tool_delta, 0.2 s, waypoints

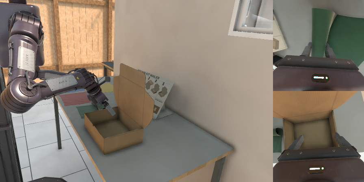R -122 456 948, 50 83 27, 47 0 -88, 110. L -244 615 1343, 35 92 19, -81 40 -44, 46. Base. Camera 1461, 2 34 94, 100 -6 0

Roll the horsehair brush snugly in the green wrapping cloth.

R500500500500500500500 L500504498512500500496 B500500500
